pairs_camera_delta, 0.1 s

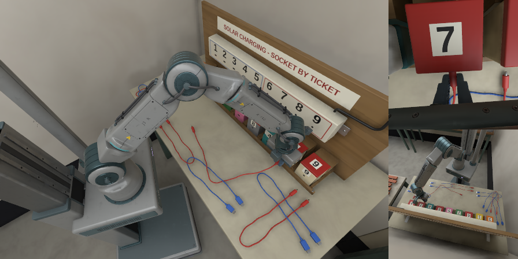R 328 123 780, 18 54 82, 54 64 -55, 12. Base. Camera 784, -10 -59 -80

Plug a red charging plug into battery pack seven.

position x=+7 y=-3 z=+2 grip=-11
